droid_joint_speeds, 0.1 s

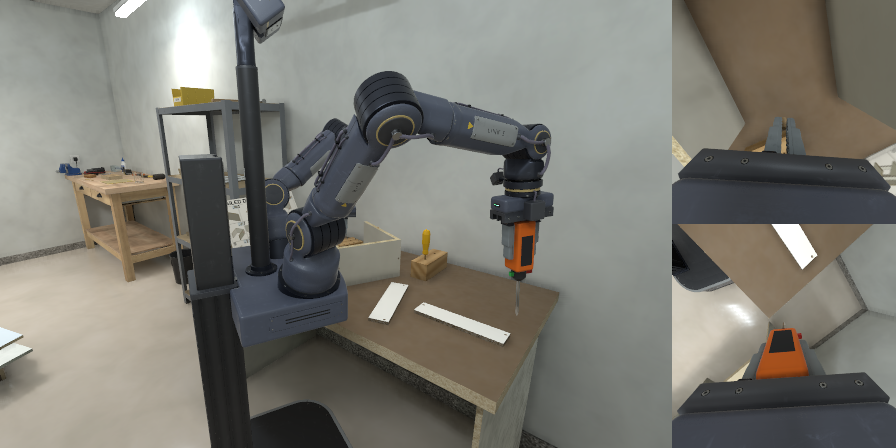R joints 74 24 66 89 -45 76 101, 422 -456 342, 7 -5 -100, 97 -22 8, 42. L joints -5 53 -58 91 38 47 6, 450 441 134, 0 0 -100, -90 43 0, 6. Torso joints 583. Base. Camera -210 -903 597, 40 87 -27, 91 -42 -1

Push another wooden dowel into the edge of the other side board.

[0.01, 0.02, -0.01, -0.02, -0.01, 0.00, -0.02, 0.71, -0.03, 0.00, -0.01, 0.02, -0.01, -0.01, 0.02, 1.00, 0.000, -0.027, -0.274, 0.00]
